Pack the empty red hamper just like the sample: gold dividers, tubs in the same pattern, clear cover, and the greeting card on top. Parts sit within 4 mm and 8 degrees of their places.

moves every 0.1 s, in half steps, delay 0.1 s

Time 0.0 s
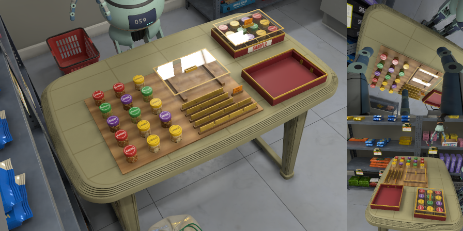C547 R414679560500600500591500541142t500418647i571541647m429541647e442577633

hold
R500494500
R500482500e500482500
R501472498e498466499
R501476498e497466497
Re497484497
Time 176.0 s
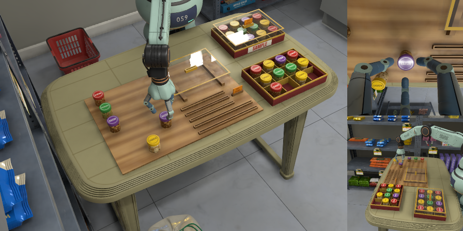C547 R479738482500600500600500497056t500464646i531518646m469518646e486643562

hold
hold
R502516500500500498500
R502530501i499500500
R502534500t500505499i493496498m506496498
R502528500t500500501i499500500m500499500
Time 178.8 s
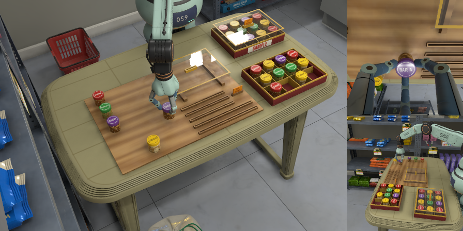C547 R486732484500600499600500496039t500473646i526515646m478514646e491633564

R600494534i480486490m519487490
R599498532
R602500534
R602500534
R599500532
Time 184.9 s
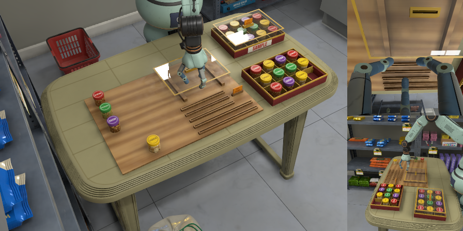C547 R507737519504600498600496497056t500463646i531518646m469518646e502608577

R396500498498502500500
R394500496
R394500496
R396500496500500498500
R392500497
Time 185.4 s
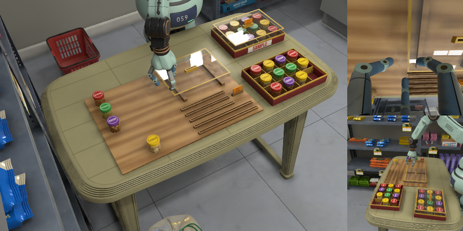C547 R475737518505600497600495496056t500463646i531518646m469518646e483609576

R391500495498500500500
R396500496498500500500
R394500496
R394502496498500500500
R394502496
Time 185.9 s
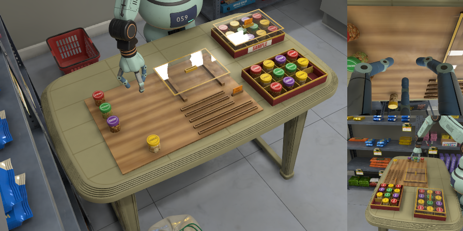C547 R449737517506600496600494496056t500463646i531518646m469518646e470613576

R396500498498500500500
R402500496
R408500497498500499500
R421502498
R435504498
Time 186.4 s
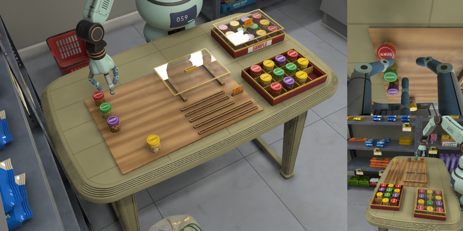C547 R421737516507600495600493497056t500463646i531518646m469518646e454621577

R460512498
R481520499
R493514498
hold
hold
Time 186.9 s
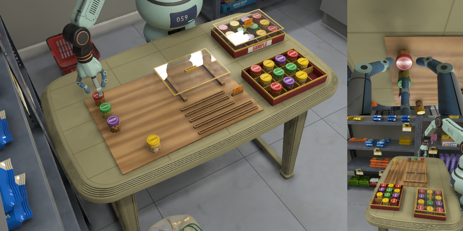C547 R411740515507600494600492497056t500463646i531518646m469518646e448628577

hold
hold
R500514500
R498528499
R500530498t500504499i494497499m506496499
R500524500t500502500i499500500m501499500
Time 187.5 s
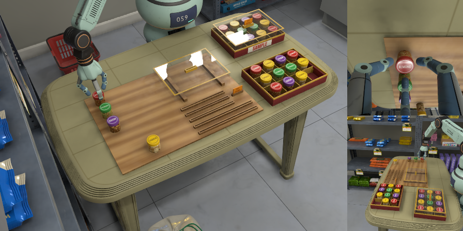C547 R410744515507600494600493497055t500464646i530517646m470518646e447631576

R500514500t500506499i492496498m508495498
Rt500499501i501501501m499500501
Rt500499501i502501501m498501501
Rt500503501i498499501m502499501
hold
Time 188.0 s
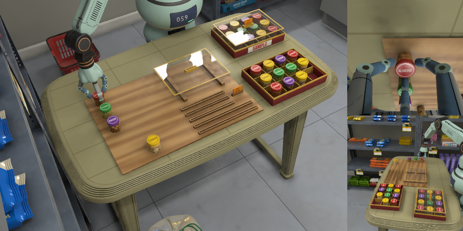C547 R410746515507600494600493497050t500467647i528517646m472516646e447632576

Rt500505500i496498500m504498500
Rt500505500i496498500m504498500
Rt500504499i496498499m504498499
Rt500510496i488492495m513493495
Rt500517493i479487490m521488490
Rt500518492i477486488m523487488
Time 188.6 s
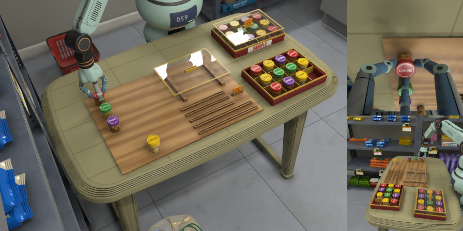C547 R410746515507600494600493497040t500472646i525514646m477514646e447632576

Rm521487489
hold
hold
R500476500
R504448501
R521428503
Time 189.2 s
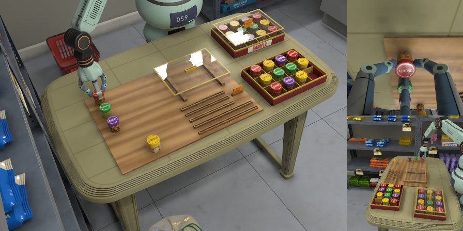C547 R410743515507600494600493497039t500472646i525514646m477514646e448631576

R545424505
R574444508
R598472510
R608490512
R608496512
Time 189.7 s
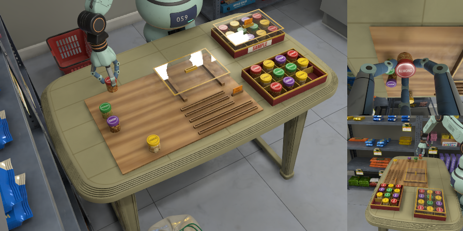C547 R429729517507600494600493496039t500472646i525514646m477513646e458614579

R610498511
R608500512
R608500512500500498500
R608500512
R608500512
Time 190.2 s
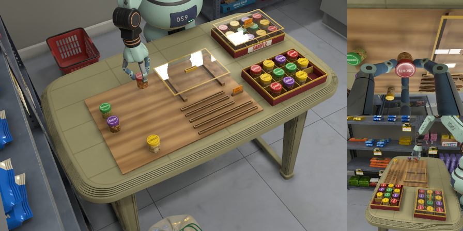C547 R462729521507600493600493496039t500472646i525514646m477513646e478603581

R608500512
R608498512
R608498512
R608500512
R611500513
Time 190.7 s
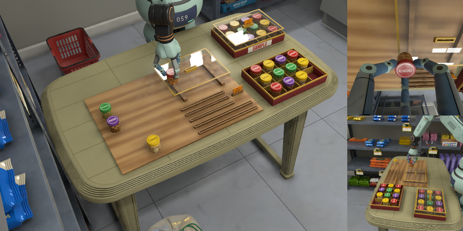C547 R493729524507600493600493496039t500472646i525514646m477513646e494599583

R608498512
R610500511
R608500510500500498500
R606500512
R608500512
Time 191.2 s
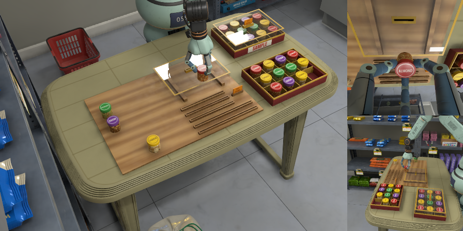C547 R520729526507599493600492496039t500472646i525514646m477513646e505599585

R608500512
R608500512
R610500511t500517493i477488489m522488489
R608498510500500498500
R608500512
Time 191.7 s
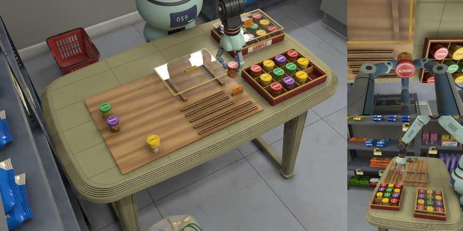C547 R553729530508599493600492496039t500472646i524515646m477514646e523603588

R608500512
R608500512
R610500511
R610500511500500498500
R610500511
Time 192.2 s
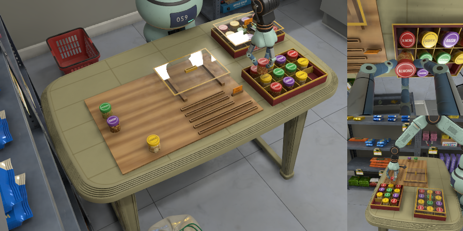C547 R580729533508599493600492496039t500472646i524515646m477514646e534609589

R610500511
R608500512
R608500512
R606500510
R598500510
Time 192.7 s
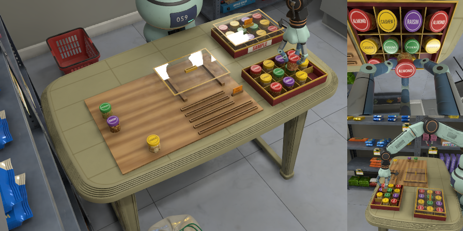C547 R613729536508599493600492496039t500472646i524515646m477514646e552625592

R585500509
R568500507497500497500
R550500504
R534500504
R517500502
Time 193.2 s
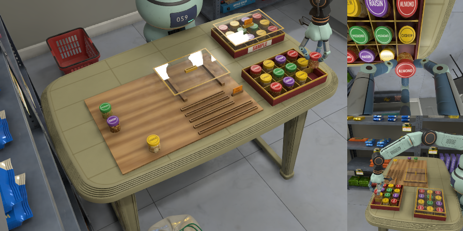C547 R630729538509599492600491496039t500472646i524515646m477514646e560639595

hold
R500500500
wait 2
R500516498502500500500
R500534498
R500550498
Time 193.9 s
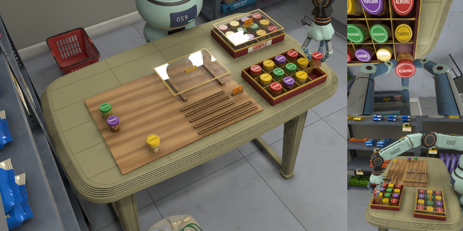C547 R631730538509599493599490496039t500472646i524515646m477514646e560641594

R500554498
R500550500i477487489m522489489
R500544500
R500534500
R500522500t500512495i482490492m517491492
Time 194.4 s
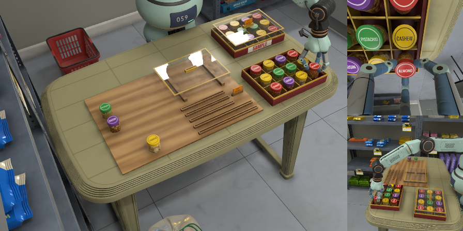C547 R631744538509599493599490496039t500472646i524515646m477514646e562652593

R500512500t500504499i494496498m506497498
R500508500t500499500i501501500m499500500
Rt500497500i503502500m497502500
Rt500496500i503502500m497502500
hold
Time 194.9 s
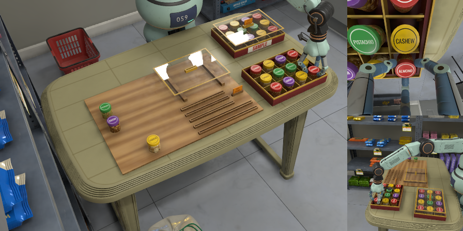C547 R631747538510599493599490496044t500470646i526516646m475515646e562653593

hold
hold
hold
Rt500499500
R498492500
R498470500
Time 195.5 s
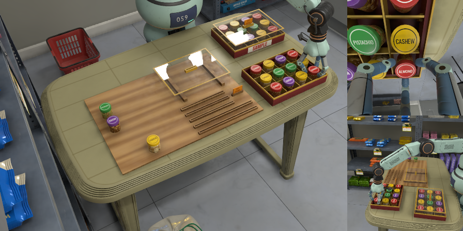C547 R631746538509599493599490496049t500467646i528517646m473516646e562652593

R485452500500498500500t500503500i497497500m503497500
R451454502500494502500
R419466504500490502500t500504500i497498500m503497500
R401482507501488504500t500504500i496498500m503498500
R392494507501488504500i496498500
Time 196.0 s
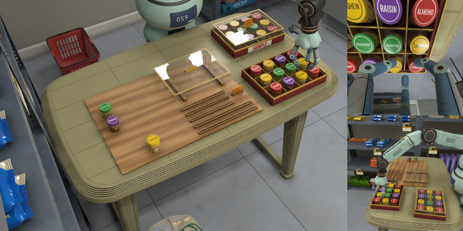C547 R615737539509599493600491503040t500472646i525514646m476513646e554629592

R392500507503488503500t500501500i498499500m502499500
R392500505503488505500t500506498i491495497m509495497
R390500505501486506500t500501500i498499500m502499500
R388500506501486504500t500507498i490494496m509495496
R390500507501488504500t500498502i503502502m496503502
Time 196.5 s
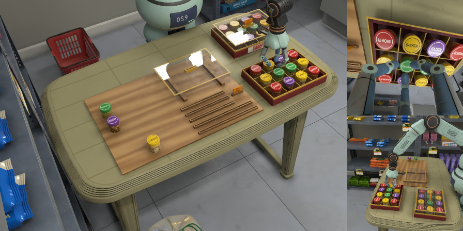C547 R588737540507600495599494514029t500476645i519511645m482510645e543616591

R390500505503488505500
R394500506503488505500
R390500505501486504500t500499500
R392500505501486504500m499500500
R390500505501488504500
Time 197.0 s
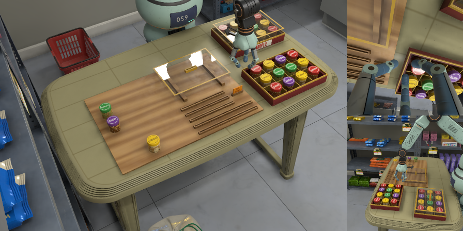C547 R554737542505600497596496527034t500475647i521513647m478513647e526604589

R392500507501488504500
R392500507503488503500
R392500507503488505500
R394500504501488504500
R396500506501488504500
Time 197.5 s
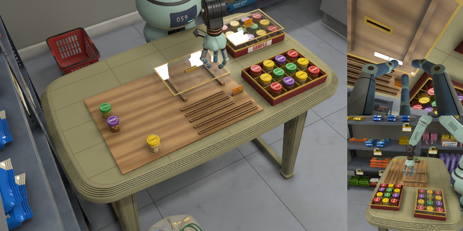C547 R524737544503600498592498538034t500475646i521513647m478512647e512599587

R406500505501488504500
R420500504501490504500
R437500504501492504500
R455500503
R469500502500498502500
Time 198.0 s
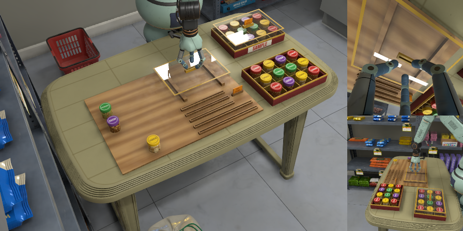C547 R504737545500600499589500546034t500475646i521513647m478512647e502597586

hold
hold
R500502500
hold
R500500500
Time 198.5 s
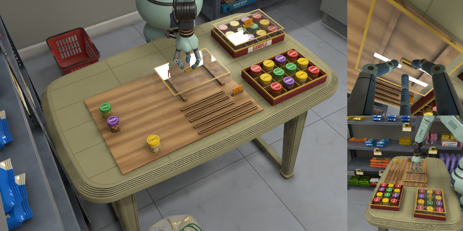C547 R502737545500600500589500546034t500475646i521513647m478512647e502597586

hold
hold
R500516500
R500532498t500503500i498498500m503499500
R500536498t500505498i492495497m508496497
R500528500t500503500i498499500m503499500
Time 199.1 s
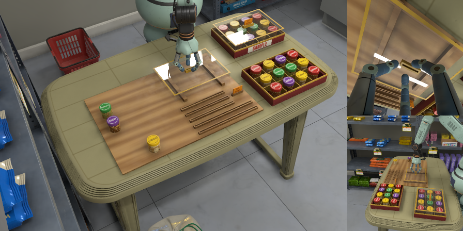C547 R502741545500600500589500546032t500476646i521512647m479512647e502600584

R500516500t500507497i489494495m510494495
R500506500500500500500t500498501i501501501m498501501
Rt500503499i495497498m505497498
Rt500506498i491495496m508495497
Rt500514494i482490490m518490490
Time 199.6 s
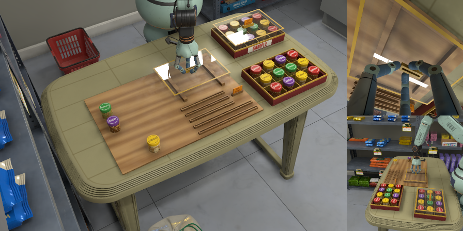C547 R502744545500600500589500546019t500480645i515508645m486508644e502602581

Rt500519490i476486484m521488485
hold
Rt500517491
R500500500
hold
R500496500
R500478500
R504456499
R514434498
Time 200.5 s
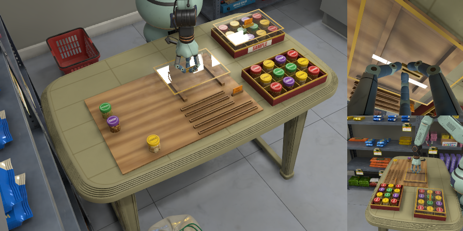C547 R502743545500600500589500546013t500483644i513507644m488506643e502601582

R532424498
R559438497501500498500
R583462495
R597482492
R601494491501500498500
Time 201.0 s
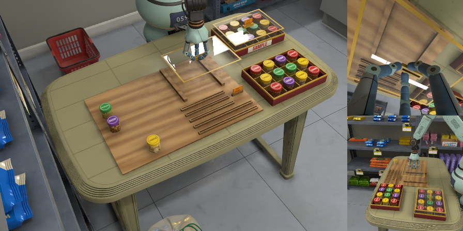C547 R518726544500600500589500546013t500483644i513507644m488506643e509592593

R601500493
R599500493
R601500493501500498500
R599500493501500496500
R601498493
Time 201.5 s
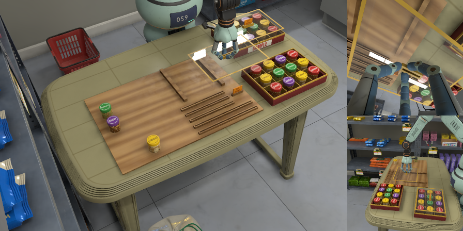C547 R543726542501600501589499546013t500483644i513507644m488506643e519597592

R599498493
R599498493501500498500
R599500493
R601500493501500496500
R599500493
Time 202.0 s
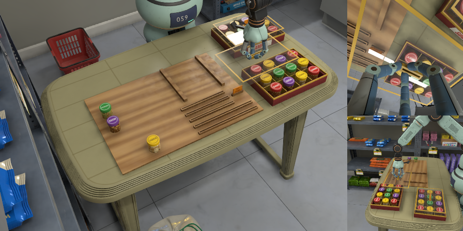C547 R574726540503600502589497546013t500483644i513507644m488506643e535607591

R591500493
R583502495
R567514495501500498500i478487484m521490486
R547526496
R524530498
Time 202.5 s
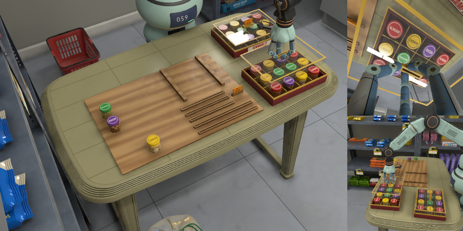C547 R595728539504600503589495546013t500483644i513507644m488506643e544617590

R510524499
R502512500
R500504500500500498500
hold
hold
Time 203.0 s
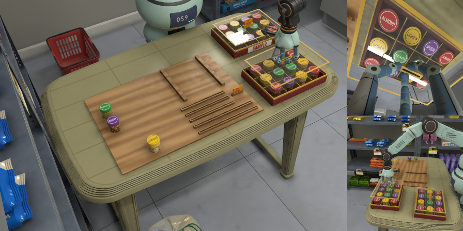C547 R599733538505600503588495546013t500483644i513507644m489506643e546622589

hold
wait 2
R500500502499500502500
R502504501498498507500
R505508503498498509500
R504510501
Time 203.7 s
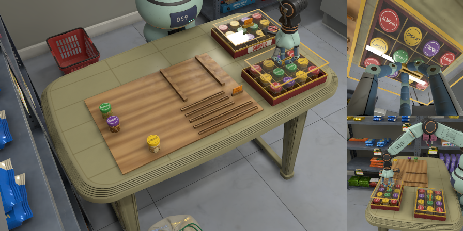C547 R599734539501600502588499547013t500483644i513507644m489506643e548624590

R502510500499500502500
R500510500
R500510500
R500510500
R498510500
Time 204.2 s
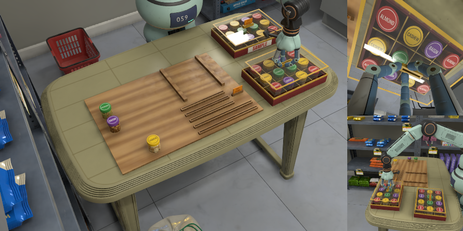C547 R599737539499600501588500547013t500483644i513507644m489506643e549626589

R498508500
R500510500
R500510500
R500510500
R500510500
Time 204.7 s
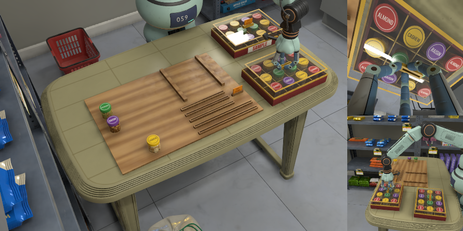C547 R599741539499600501588500547013t500483644i513507644m489506643e550628589

R500508500
R500498500
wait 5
R500500500t500514493i480488486m519492488
Rt500507497i490494494m509496495
Rt500499500i501500500m499500500
Rt500497500i502501500m498501500
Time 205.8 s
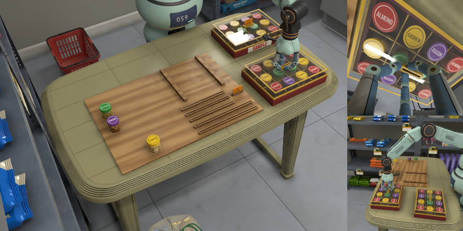C547 R599741539500600501588500547015t500483644i514508644m488507643e550628589

Rt500497500i502501500m497501500
hold
Ri501501500m499501500
Rt500499500
hold
R500484500t500499500
R498462499t500496502i502501502m496502503
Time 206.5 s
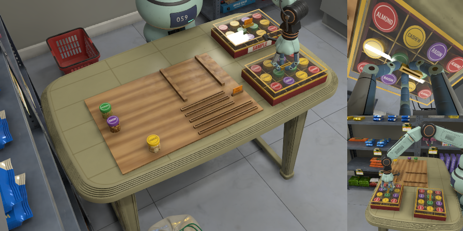C547 R599740539500600501588500547021t500479644i516509644m485508643e549627589

R474456488500492500500t500504502i500500502m499501503
R440466476500482500500t500505502i499500502
R416480464500474500500t500503501i497499501m502499501
R405492458500470500500i499499500m501499500
R400498457500468500500t500509496i487492493m513492493
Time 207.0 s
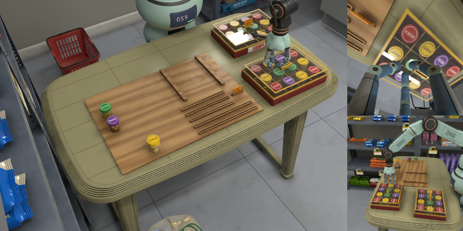C547 R585732533500600500580500560020t500482646i515509647m484509647e543619588

R401500459500468500500t500502499i497498498m503498498
R405500460500470500500t500509496i488493494m511494494
R407500460500470500500t500496503i505503504m495503504
R421508466498474500500t500501500i499500500m501500500
R442522476498482500500t500496503i507504504m494504504
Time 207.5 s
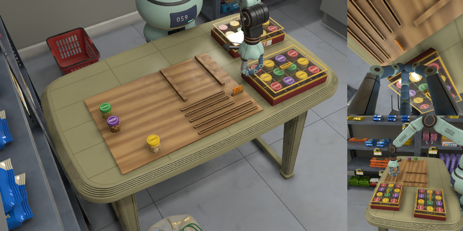C547 R559732521501600500560499580006t500487645i508505644m491505644e529615582

R465530484500488502500t500498501
R486528493
R496520499
R498508500498500500500
hold
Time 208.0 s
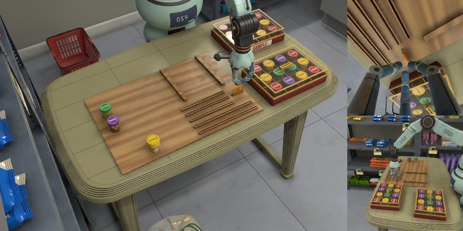C547 R552739519500600500553500585015t500484647i514508647m487508646e526618578

hold
hold
R502516500
R502532500
R500540500
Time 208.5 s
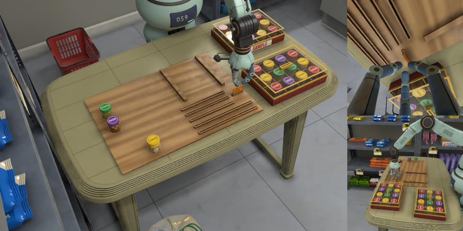C547 R552742519500600500553500585015t500484647i514508647m486508646e526621577

R500540500
R500536500
R500526500
R499514502
R500504500
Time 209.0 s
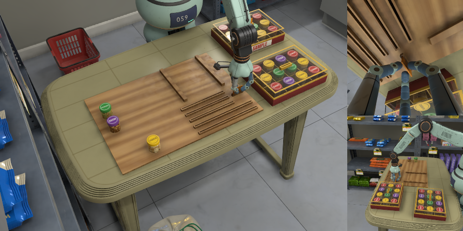C547 R552750519500600500553500585015t500484647i514508647m486508646e527626575

hold
R500500500t500505500i495498500m504497500
hold
Rt500505500i495497500m504497500
Rt500505500i495497500m505497500
Rt500505500i499499500m505498500
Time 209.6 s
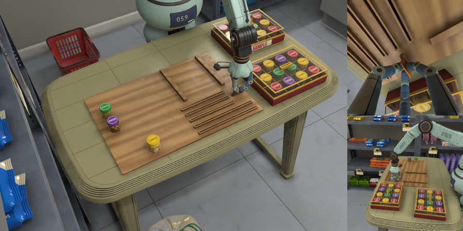C547 R552750519500600500553500585007t500489647i510506647m490506647e527626575

Rt500506500m505498500
Rt500506497i490494495m508496496
Rt500517489i474485481m522488483
Rt500527479i463478465m533481467
Rt500530476i461477460m535480462
